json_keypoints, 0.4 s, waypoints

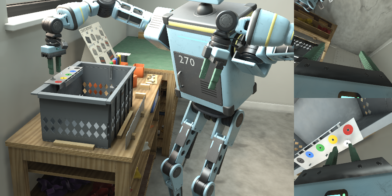R 569 -454 278, 0 0 -100, 95 31 0, 34. L 368 250 382, 16 -13 -98, 62 78 0, 110. Base. Camera 1253 840 703, -66 -66 -36, -72 69 5
{"right": {"points": [569.6, -453.5, 398.0, 543.4, -462.1, 278.1, 595.1, -445.3, 278.0]}, "left": {"points": [348.8, 264.9, 499.8, 408.7, 300.4, 382.4, 327.7, 198.7, 382.3]}, "base": [0.0, 0.0, 0.000]}

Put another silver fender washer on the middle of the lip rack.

{"right": {"points": [417.5, -498.9, 407.9, 390.0, -505.8, 288.1, 443.1, -494.3, 287.6]}, "left": {"points": [347.9, 264.3, 500.0, 407.8, 299.9, 382.7, 326.8, 198.2, 382.5]}, "base": [-0.2, -0.1, 0.000]}
